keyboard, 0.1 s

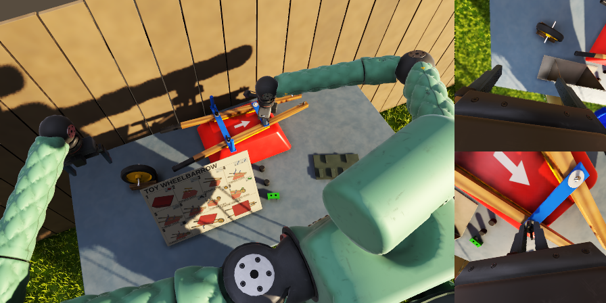R 80 1139 805, 0 100 0, 25 0 97, 16. L -519 899 482, 0 100 0, 94 0 35, 110. Base. Camera 1303, -7 87 50, 100 8 0

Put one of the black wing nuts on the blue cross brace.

R> f1 x16
